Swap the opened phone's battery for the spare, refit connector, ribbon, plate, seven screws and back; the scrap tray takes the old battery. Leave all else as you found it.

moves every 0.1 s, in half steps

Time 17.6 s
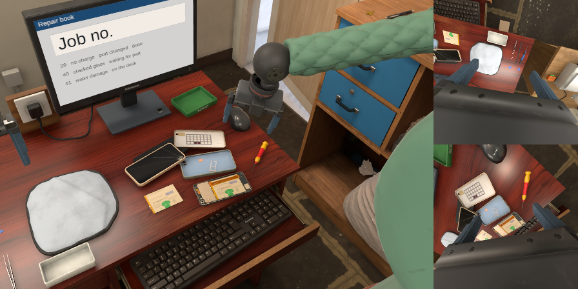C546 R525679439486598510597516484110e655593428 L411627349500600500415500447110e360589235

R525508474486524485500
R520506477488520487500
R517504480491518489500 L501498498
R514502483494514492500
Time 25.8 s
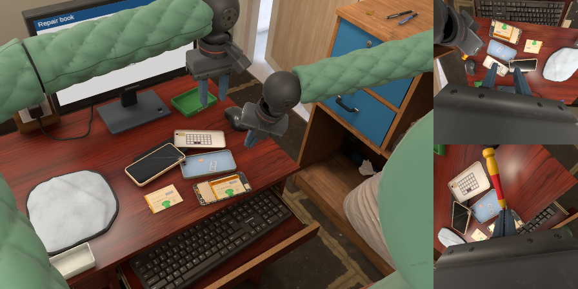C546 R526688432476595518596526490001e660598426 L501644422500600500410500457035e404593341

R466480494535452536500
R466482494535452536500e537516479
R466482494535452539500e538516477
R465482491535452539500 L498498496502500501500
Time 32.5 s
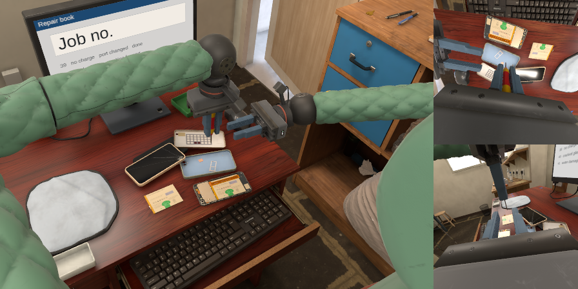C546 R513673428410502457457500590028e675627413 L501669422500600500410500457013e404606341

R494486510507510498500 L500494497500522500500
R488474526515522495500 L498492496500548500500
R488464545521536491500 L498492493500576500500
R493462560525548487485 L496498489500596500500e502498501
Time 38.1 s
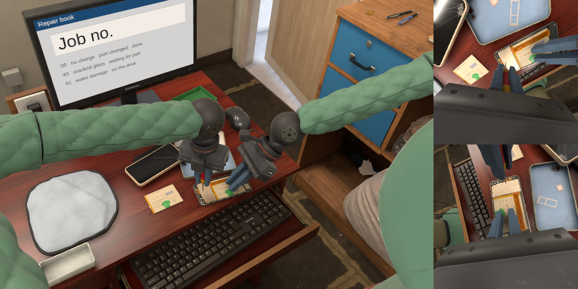C546 R514708411438574474462500592013e658606426 L496699408500600500595500468013e399609335

L494494498
hold
L497498497
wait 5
L500498497
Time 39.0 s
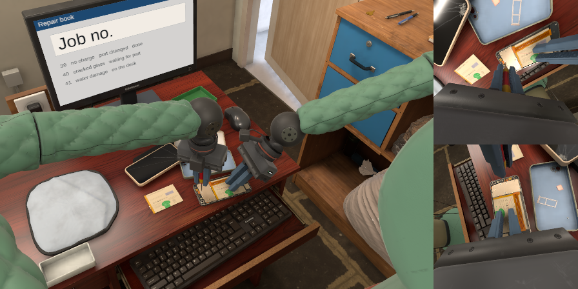C546 R514708411438574474462500592013e658606426 L496699407500600500595500468013e399609335

L498500496
L498502496
hold
L500500497
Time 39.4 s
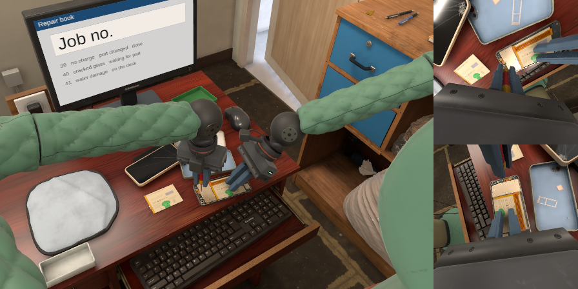C546 R514708411438574474462500592013e659606426 L495700407500600500595500468013e399609335

L501500498502500501500
hold
hold
hold
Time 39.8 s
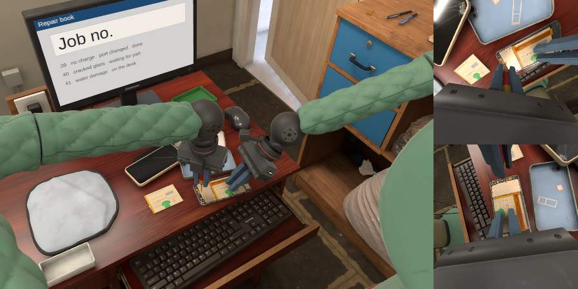C546 R514708411438574475462499592013e658606426 L496700407499600500595501468013e399609335

L500502497500454500500
L500504497501408498500e500524497
L500504497501388498500
L500504497501388498500
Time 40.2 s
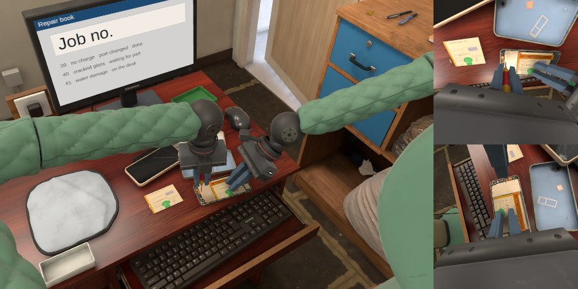C546 R514708411438574475462499592013e659606426 L496700407499600500595501530013e398611334

L500504497500386500500
L500504497501388498500e502534494
L500504497501386498500
L500504497501388498500e502534494
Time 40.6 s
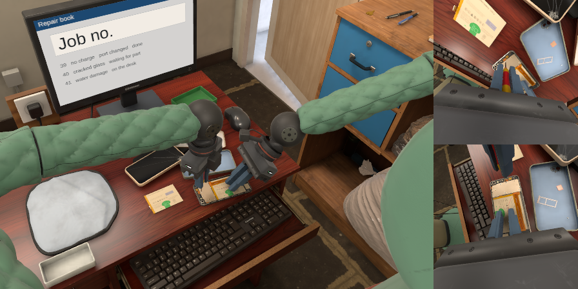C546 R514708411438574475462499592013e658606426 L495700407500600500543500590013e398617332

L500504497498388499500
L500504497500388500500e504534495
L500504497500386500500
L500504497501388498500
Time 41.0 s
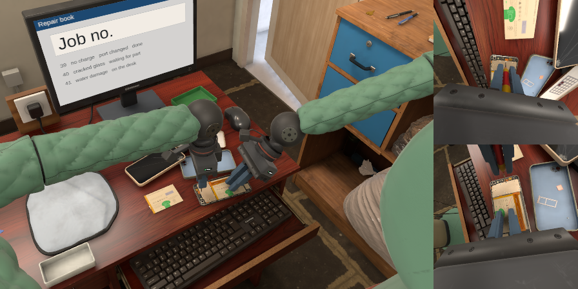C546 R514708411438574475462499592013e658606426 L495700407500600500464500593013e398623331

L500504497501386498500e504538493
L500504497501384498500
L500504497500388500500
L500504497500388500500e508540494
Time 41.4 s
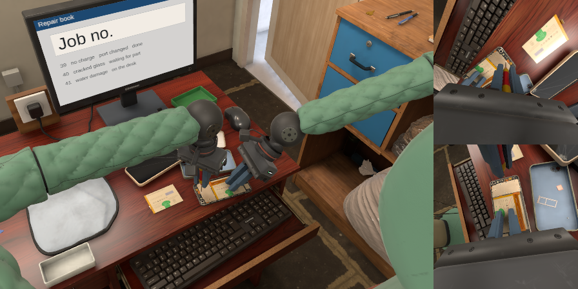C546 R514708411438574475462499592013e659606426 L495700407500600500412500547013e398630329

L500504497500384500500
L500504497501384498500
L500504497501386498500e511544491
L500504497501384498500
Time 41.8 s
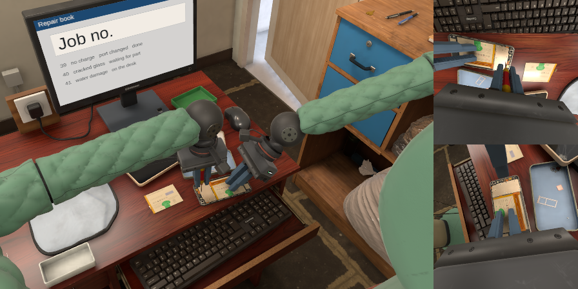C546 R514708411438574475462499592013e658606426 L496700407500600500410500457013e399638326

L501504498500384500500
L501504498500380500500e516550490
L501504498500390500500
L500498497501432498500
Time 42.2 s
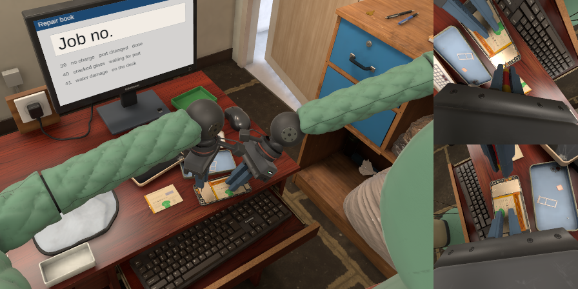C546 R514708411438574475462499592013e658606426 L496700407499600500467499405013e401646324

L500494497501486498500
L500494497501548498500e496482507
L500494497500592500500
L500494497500610500500e494458516
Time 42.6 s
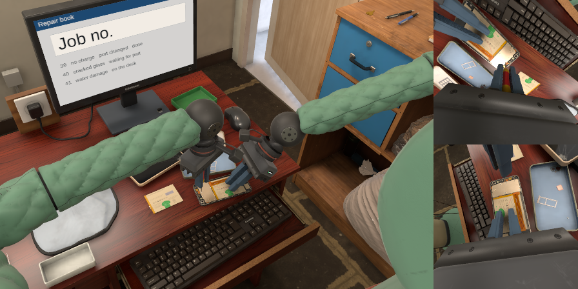C546 R514708411438574475462500592013e659606426 L496699407499600500432500426013e400644325

L500496497498612499500
L498496499500614500500
L500498497500612500500e497466513
L498496499500612500500
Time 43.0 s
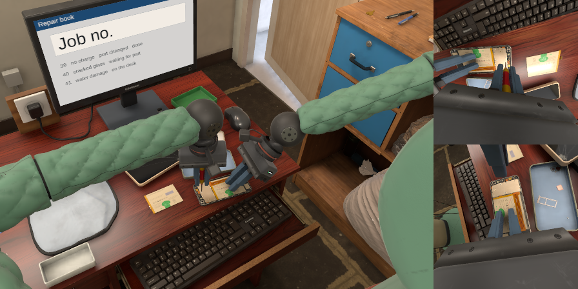C546 R514708411438574475462499592013e658606426 L496699407500600500400500500013e398635327

L498496499500610500500e498464514
L500498497500612500500
L500498497500610500500
R500510494 L498496499500612500500e502470513
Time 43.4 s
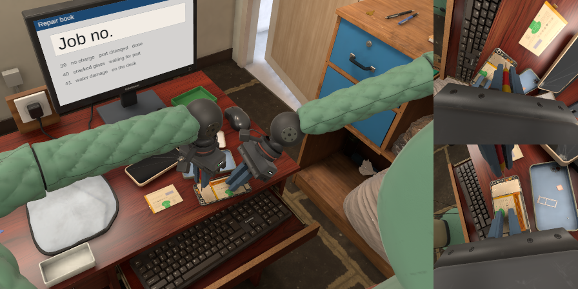C546 R514708411438574475462500592013e659606426 L496699407500600500424500565013e398628329

L498496499500614500500
L498496499500612500500
L500500497500612500500e504476511
L498496499501612498500
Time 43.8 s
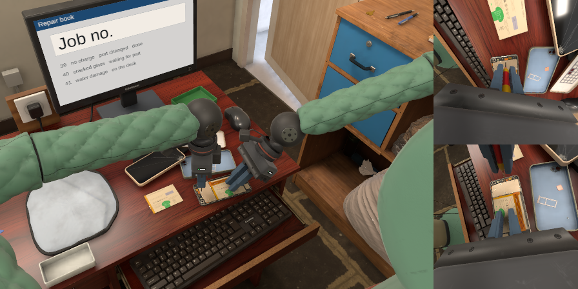C546 R514708411438574475462499592013e659606426 L495699407500600500507500600013e397621331

L498496499500612500500
L500498497500614500500e507476514
L501498498500614500500
L501498498501612498500
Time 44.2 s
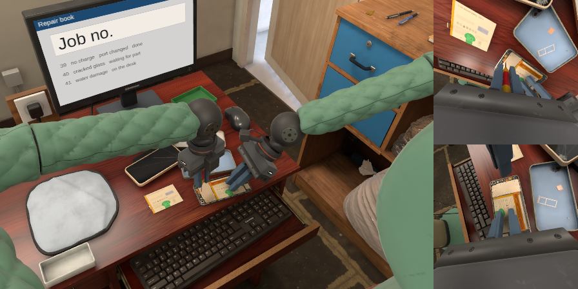C546 R514708411438574475462499592013e659606426 L495699407500600500578500562013e398615333

L501496498501610498500e506484508
R500510494500500497500 L500498497500612500500
L500496497502614501500
L500498497501602498500e505482510
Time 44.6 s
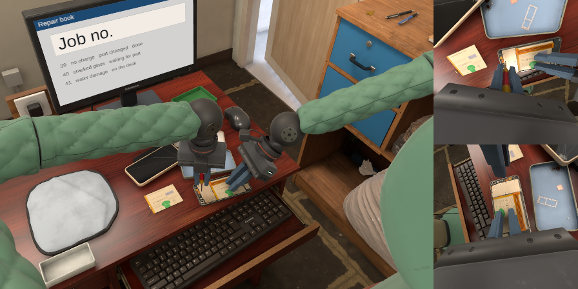C546 R514708411438574474462500592013e658605426 L496699407500600500599500486013e398611334

Re489506506 L498498499500560500500
L498498499500524500500
L500498497
L500502497500500500500
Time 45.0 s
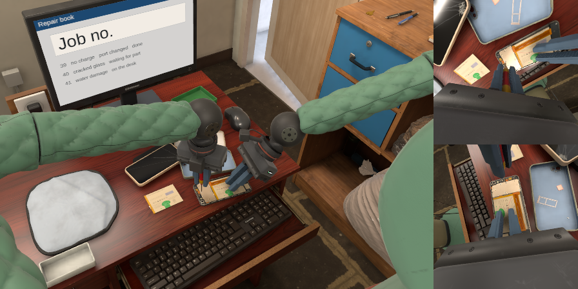C546 R514708411438574475462500592013e658605426 L496700407500600500595500468013e398608335

hold
L498500499500500503500
hold
hold
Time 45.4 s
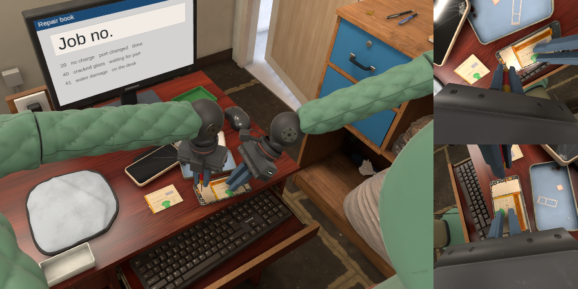C546 R514708411438574475462500592013e658605426 L496700407499600500595501468013e399608335

hold
L500498497501500498500
L500494497
hold
hold
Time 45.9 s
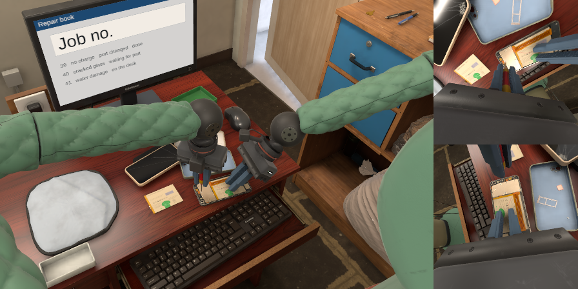C546 R514708411438574475462500592013e658605426 L496700407500600500595500468013e399608335

L500500497
hold
L498500499
hold
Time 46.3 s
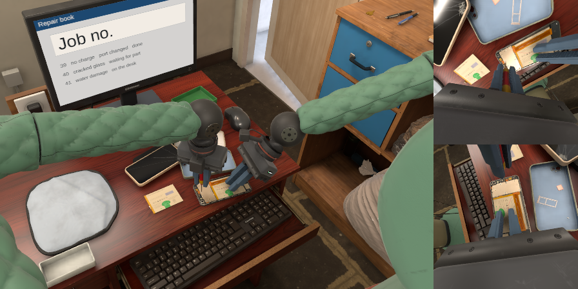C546 R514708411438574475462500592013e658605426 L496700407500600500595500468013e399608335

hold
hold
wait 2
L500502497500454500500
L500504497500408500500
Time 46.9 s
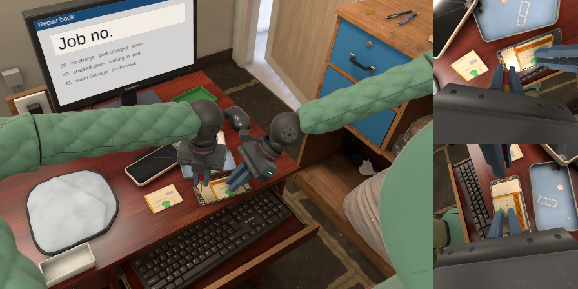C546 R514708411438574475462500592013e658605426 L496700407500600500599500489013e399609335

L498504499500390500500
L498504499500386500500
L500504497500386500500e501532496
L500504497501388498500
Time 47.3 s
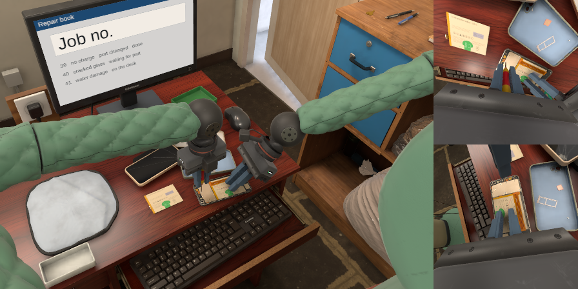C546 R514708411438574475462500592013e658605426 L495700407500600500576500565013e398615333

L500504497501386498500
L500504497500388500500e504534495
L500504497500386500500
L500504497500386500500
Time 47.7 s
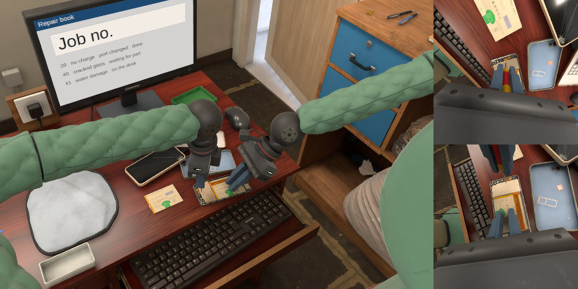C546 R514708411438574475462500592013e658605426 L495700407500600500505500600013e398621331

L500504497500386500500e505540494
L500504497500384500500
L500504497500388500500e505536494
L500504497501384498500
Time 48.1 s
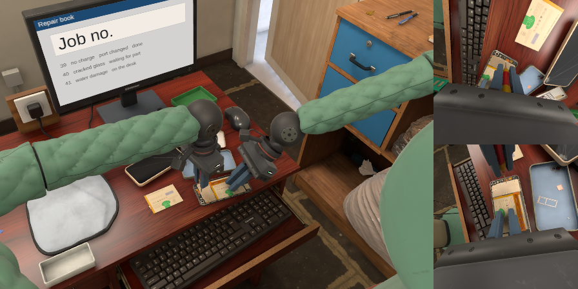C546 R514708411438574475462500592013e658605426 L495700407500600500430500571013e398627329

L500504497501388498500
L500504497500386500500e508540494
L500504497500386500500
L500504497500386500500
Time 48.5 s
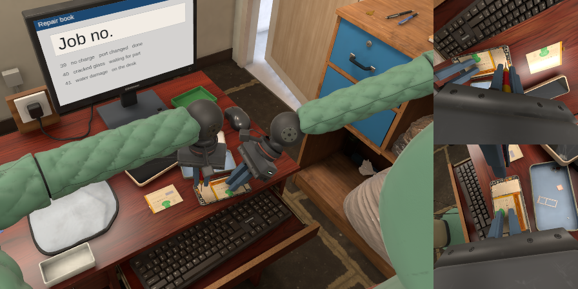C546 R514708411438574475462500592013e658605426 L496700407499600500400499496013e398634328

L500504497501386498500e511544491
L500504497501384498500
L501504498500380500500
L501504498500382500500e518552492
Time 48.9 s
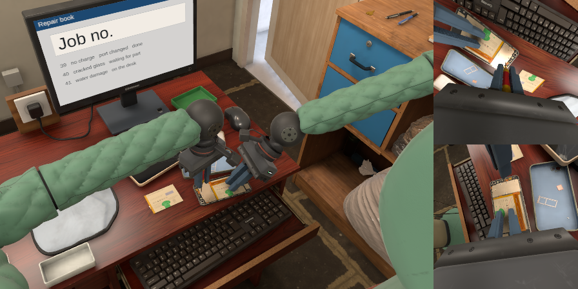C546 R514708411438574475462500592013e658605426 L496700407499600500437499423013e400643325

L500504497501394498500
L500498497501434498500
L500494497501484498500
L500492497500548500500e498476511
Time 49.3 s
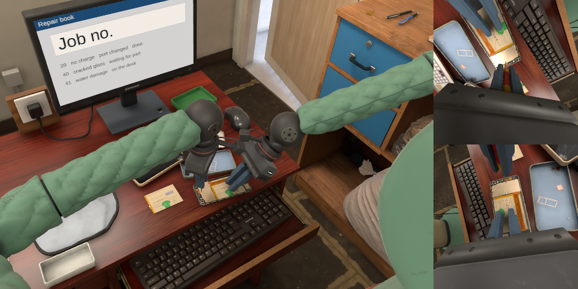C546 R514708411438574475462500592013e658605426 L496700407500600500464500407013e402649323

L500494497500594500500e493460515
L498496499500612500500
L500498497500616500500
L500496497500614500500e495460515
